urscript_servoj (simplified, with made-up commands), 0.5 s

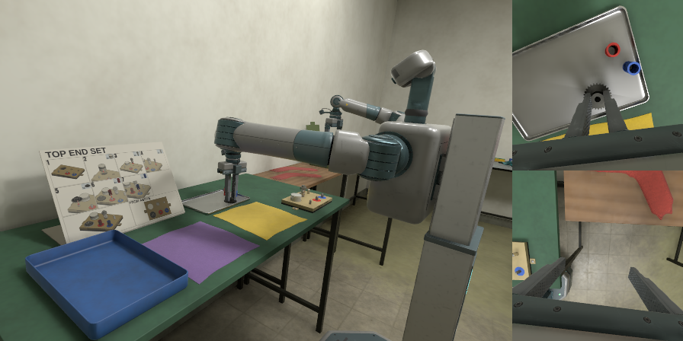R joints 114 64 -99 86 -81 103 -158, 589 -520 232, 0 0 -100, 0 -100 0, 128. L joints 93 26 -104 78 -85 79 -135, 706 157 22, 0 0 -100, -11 -99 0, 24. Torso joints 634. Base. Camera -190 1039 448, 63 -74 -23, -74 -66 8
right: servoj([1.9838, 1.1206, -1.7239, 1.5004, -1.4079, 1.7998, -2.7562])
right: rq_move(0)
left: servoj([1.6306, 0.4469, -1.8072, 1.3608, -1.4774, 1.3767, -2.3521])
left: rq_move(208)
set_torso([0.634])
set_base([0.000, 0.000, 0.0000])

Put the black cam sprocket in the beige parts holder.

right: servoj([1.9825, 1.1210, -1.7243, 1.5007, -1.4083, 1.7983, -2.7566])
left: servoj([1.7101, 0.4284, -1.7900, 1.6348, -1.4576, 1.4044, -2.0678])
left: rq_move(228)
set_base([0.000, 0.000, -0.0002])
